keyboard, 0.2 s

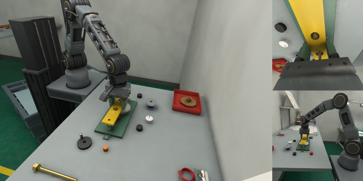R -58 408 535, 0 100 0, -97 0 25, 47. Base. Camera 482, 3 53 85, 100 -5 0

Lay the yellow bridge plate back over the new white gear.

> f8 w1 x10
